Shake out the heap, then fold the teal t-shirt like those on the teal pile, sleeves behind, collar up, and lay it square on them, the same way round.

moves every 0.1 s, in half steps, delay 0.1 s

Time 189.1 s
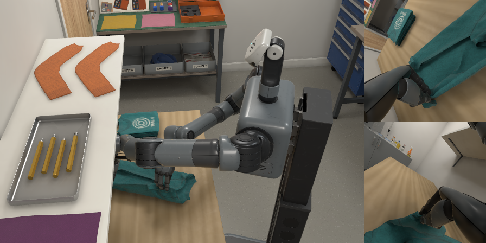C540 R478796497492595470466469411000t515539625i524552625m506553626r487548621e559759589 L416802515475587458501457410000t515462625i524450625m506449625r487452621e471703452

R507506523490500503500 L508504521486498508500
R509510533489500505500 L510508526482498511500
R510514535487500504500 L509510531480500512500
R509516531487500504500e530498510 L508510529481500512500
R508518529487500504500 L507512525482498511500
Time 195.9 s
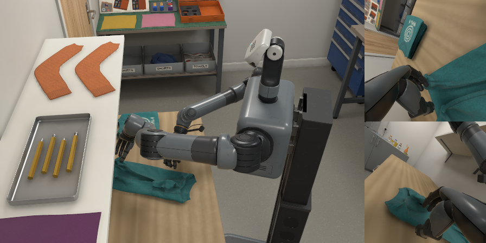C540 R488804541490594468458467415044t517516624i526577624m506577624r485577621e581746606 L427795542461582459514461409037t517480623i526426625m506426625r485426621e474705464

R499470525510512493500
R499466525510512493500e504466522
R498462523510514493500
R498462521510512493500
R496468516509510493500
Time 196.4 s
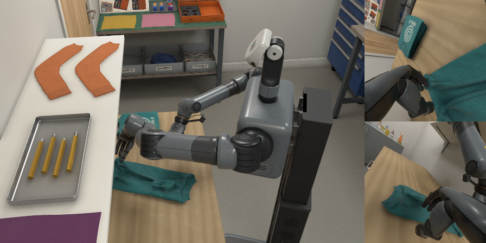C540 R488795548494598479446479419044t517516624i526577624m506577624r485577621e583737611 L427795542461582459514461409037t517480623i526426625m506426625r485426621e474705464

R496476509507508496500
R497486505
hold
hold
hold
R496502480502496499500t500505500i500495500m500496500r500495500 L500494494504498499500t500505500i500495500m500495500r499494500
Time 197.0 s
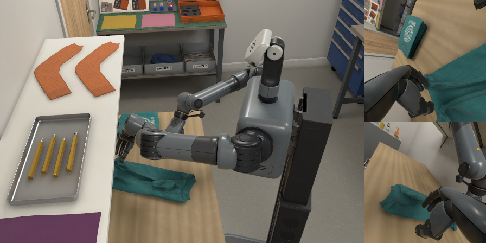C540 R488791550495598483442484420044t517516624i526577624m506577624r485577621e583734613 L427796542461582459514461409037t517480623i526426625m506426625r485426621e474705464

R489504455504494499500 L501488487507498496500
R485506432506492498500m500496500 L500480477511496495500m500495500
R480508416506490500500t500508499i500496500r500499500 L499474469513494494500e488476449
R480508414508488500500t500501500i500500501 L498474465515494494500e488478445
R481508420508488500500t500507499i500496500m500498500 L496476466515494494500e492480444
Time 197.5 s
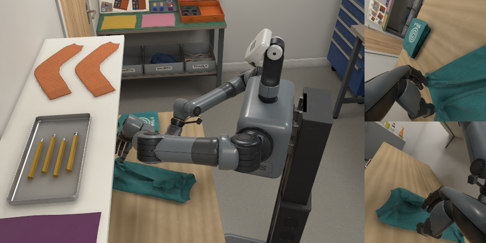C540 R484792537497599487447487416034t517522623i526572624m506573624r485572621e574742609 L427792538464586465515468407047t517485623i526422625m506421625r485421621e472702456

R483510428508488500500t500497500i500501500m500499500 L496480466515492494500
R486510437508488500500 L496482464515492494500
R490510449508488500500 L495488462515494494500
R492510459506488500500 L493490460514492492500
R493510469504492501500 L492492459516486489500
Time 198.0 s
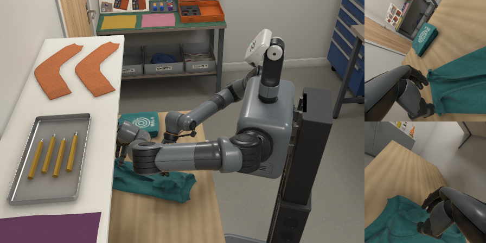C540 R480795518499600495457495410033t517522623i526571625m506572624r485572621e559750600 L427787529471593476520481404047t517485623i526422625m506421625r485421621e471699440

R495510476502494499500 L490494457515480487500
R496512480502496499500 L487496456515478487500
R497512482 L487496454515476487500
R498514484502498499500 L486498450515476487500
R498512484502496499500 L483496449515476485500e513492457
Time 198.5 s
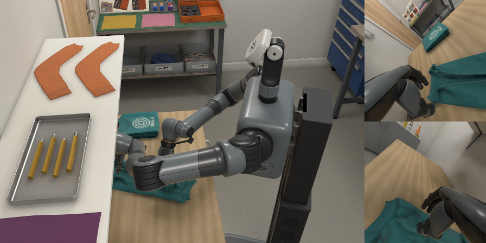C540 R479799511500600498462498408034t517522623i526572625m506572624r485572621e552752594 L424785516486598487538493408047t517485623i526422625m506421625r485421621e474700423

R497512490 L481498447515476485500
R498514492502498499500 L481498449515478487500
R501512496502498499500 L485500456512482490500
R499508498 L489498468509488493500
R500504500500498500500 L494500485503494495500
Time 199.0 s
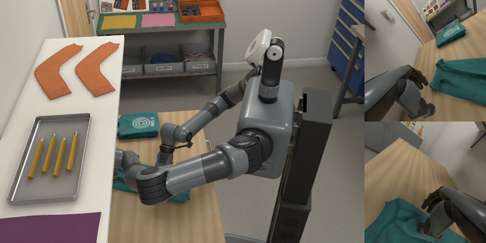C540 R478802509500600500464500407034t517522623i526572625m506572624r485572621e551753593 L420785503498600498554500416047t517485623i526422625m506421625r485421621e477699415

hold
L501500502500500500500
hold
hold
R500506500
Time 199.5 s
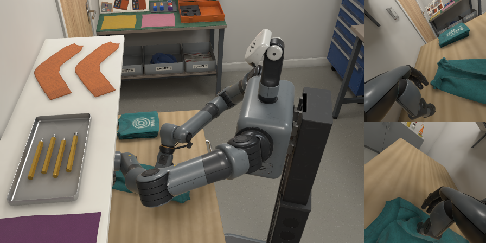C540 R478803509500600500465500406034t517522623i526572625m506572624r485572621e551753593 L419785502500600500556500417047t517485623i526422625m506421625r485421621e477699413

R500516500
R500524500
R500530500 L500500500
R502526499
R502520499
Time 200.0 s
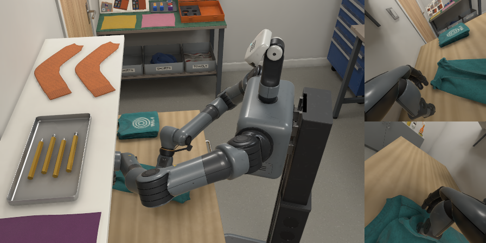C540 R478807509500600500465500406034t517522623i526572625m506572624r485572621e551754592 L419785502500600500556500417047t517485623i526422625m506421625r485421621e477699413

hold
hold
hold
hold
Rt500504500i500495500m500496500r500495500
hold
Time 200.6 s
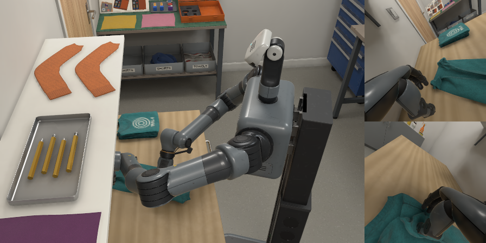C540 R478810509500600500465500406034t517522623i526572625m506572624r485572621e551755591 L419785501500600500556500417047t517485623i526422625m506421625r485421621e477699413

Ri500495500m500496500
Rt500503501i500495500m500496501r500495500
Rt500503500i500495500m500496500r500495500
Rt500503500i500495500m500495500r500495500
Rt500505500i499495500m500495500r500495500
